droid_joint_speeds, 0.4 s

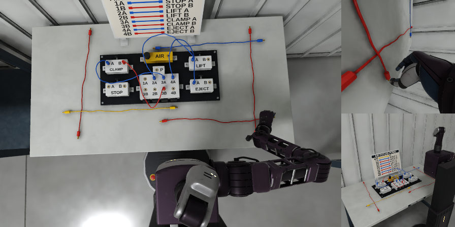R joints -2 76 -66 105 -28 -62 80, 285 -460 889, 5 -67 -74, 100 7 0, 14, tips 13 21 104, 13 58 105, 6 36 62, -9 34 55, -18 33 50. Torso joints 842. Base. Camera 194 29 2113, 11 0 -99, -4 -100 -1

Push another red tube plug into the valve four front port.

[0.12, -0.13, -0.17, -0.25, -0.08, 0.06, 0.10, 0.83, 0.000, 0.000, 0.000, 0.000, 0.000, 0.000, 0.000, 0.000, 0.000, 0.000, 0.000, 0.000, 0.000, 0.000, 0.000, 0.002, 0.000, 0.000, 0.000]
